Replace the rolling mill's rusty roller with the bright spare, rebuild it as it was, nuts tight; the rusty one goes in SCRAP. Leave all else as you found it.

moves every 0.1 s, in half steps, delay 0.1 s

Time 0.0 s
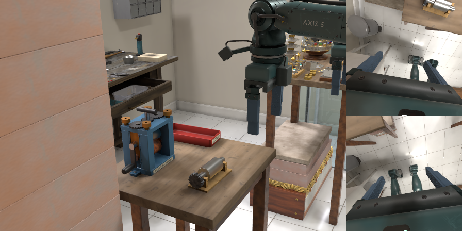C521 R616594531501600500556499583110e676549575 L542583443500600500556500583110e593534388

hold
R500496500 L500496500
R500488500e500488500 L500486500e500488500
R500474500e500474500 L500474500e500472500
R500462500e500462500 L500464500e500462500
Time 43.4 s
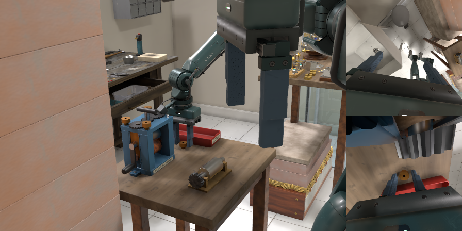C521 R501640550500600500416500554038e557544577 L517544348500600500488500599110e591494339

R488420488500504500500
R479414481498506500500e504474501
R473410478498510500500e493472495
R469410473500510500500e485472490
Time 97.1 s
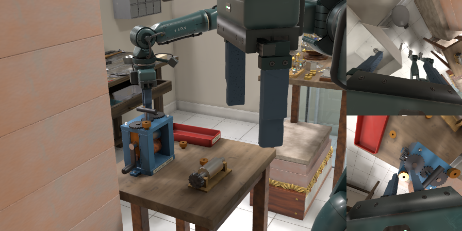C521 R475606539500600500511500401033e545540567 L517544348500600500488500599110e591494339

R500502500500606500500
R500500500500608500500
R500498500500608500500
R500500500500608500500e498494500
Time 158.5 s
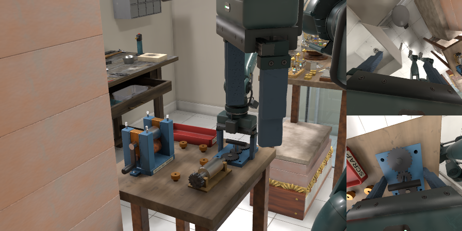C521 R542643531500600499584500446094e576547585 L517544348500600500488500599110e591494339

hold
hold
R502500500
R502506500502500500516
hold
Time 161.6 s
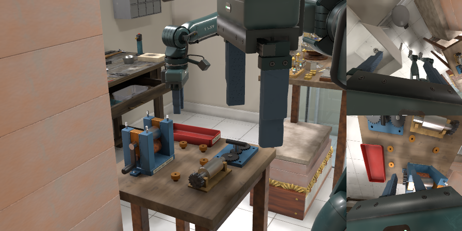C521 R496605534500600500473500404039e559541578 L517544348500600500488500599110e591494339

R433516505502546500500
R455542502502526500500
R478554501
R493550503500502502500
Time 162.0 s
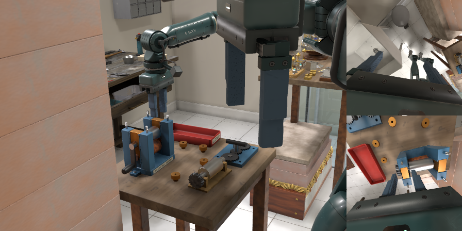C521 R484608534501600500447500415039e549543571 L517544347500600500488500599110e591494339

R500530502
hold
hold
hold
hold
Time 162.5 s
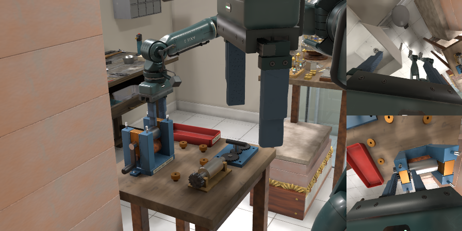C521 R483615534500600500446500416039e548545570 L517544348500600500488500599110e591494339

R500500500500500500462
hold
hold
hold
hold
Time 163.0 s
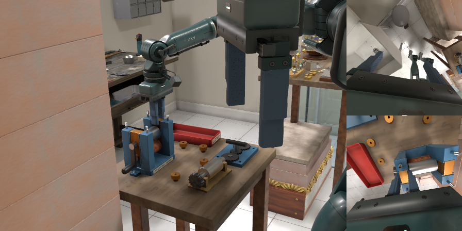C521 R483615534500600500446500416020e548545570 L517544348500600500488500599110e591494339

hold
R500486500
R500460500
R500438500
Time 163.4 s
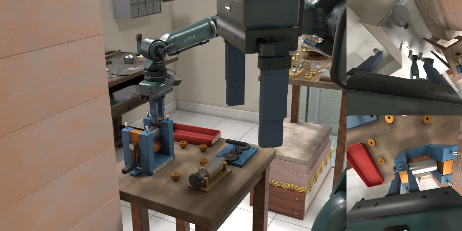C521 R483613534500600500446500416020e548545570 L517544348500600500488500599110e591494339

R502430502
R505448519500516500500
R510484544500544500500
R512518558500570500500
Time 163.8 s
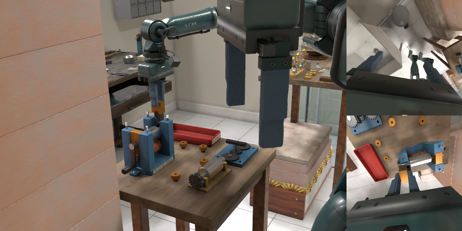C521 R484601538500600500438500421020e550541572 L517544347500600500488500599110e591494339

R513542564500590500500e525508520
R514558559500598500500e526508518
R513570550500602500500e515512510
R508576540500602500500e506522503
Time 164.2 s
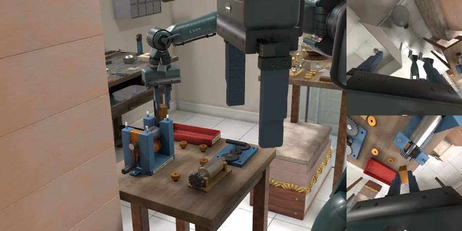C521 R487611551500600500402500479020e556542576 L517544348500600500488500599110e591494339

R506580531500604500500e500526498
R505582523500588500500e499524496
R504578515500556500500e489524490
R503566508500528500500
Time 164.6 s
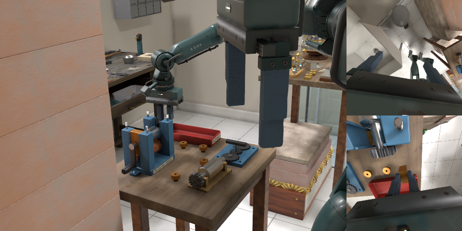C521 R488630557500600500412500547020e556548576 L517544348500600500488500599110e591494339

R501546504
R500524500
R500508500
hold
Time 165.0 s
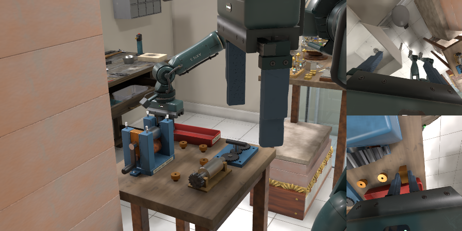C521 R488638558500600500416500554020e555551574 L517544348500600500488500599110e591494339

hold
R500506500500500500518
hold
hold
hold
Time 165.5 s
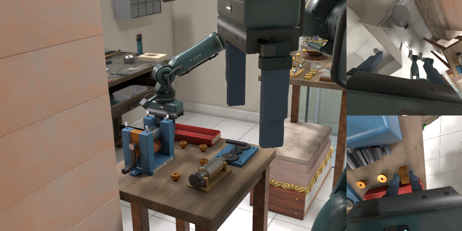C521 R488639558500600500416500554032e554552574 L517544348500600500488500599110e591494339

R502494500
R500470500
R498442498500498500500
R497420490500490500500
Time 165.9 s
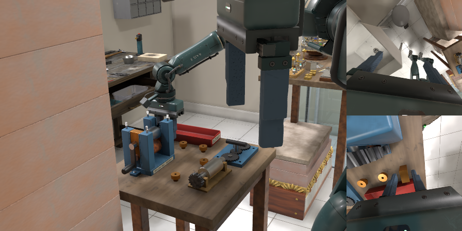C521 R488636558500600500416500554038e555551575 L517544348500600500488500599110e591494339

R493406479500478500500
R486402468500450500500
R480404455500424500500
R474420440500414500500
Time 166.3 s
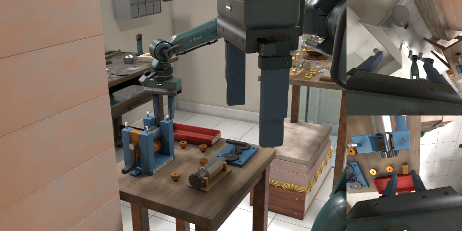C521 R486616553500600500406500535038e557545576 L517544348500600500488500599110e591494339

R468436425500412500500e456476469
R464454414502410500500
R459472405502410500500
R458490401500410500500
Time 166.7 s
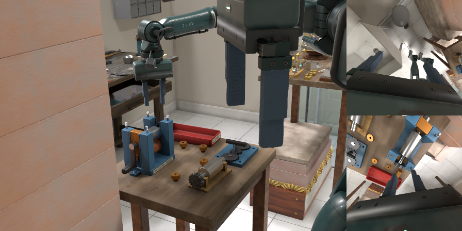C521 R480601538500600500405500468038e548540570 L517544348500600500488500599110e591494339

R459506403500416500500
R466536416500438500500
R473562437500464500500
R485568465500482500500
